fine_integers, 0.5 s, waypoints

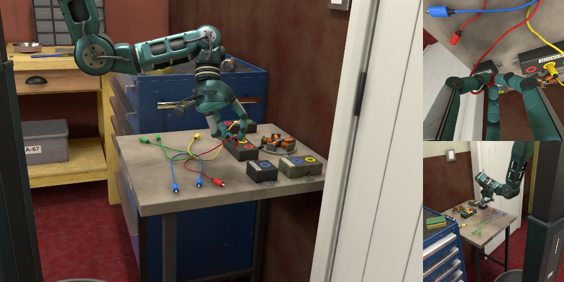R 486 -19 895, 46 -4 -89, 56 79 25, 11, tips 0 -15 152, 10 6 150, -13 8 152. Base. Camera 338 -949 1246, 9 93 -36, 100 -9 3
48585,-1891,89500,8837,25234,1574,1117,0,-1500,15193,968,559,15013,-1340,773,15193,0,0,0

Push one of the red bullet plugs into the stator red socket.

49299,-1634,89120,4299,26400,-976,0,0,-1269,15098,883,498,14969,-1155,483,15106,3,0,4
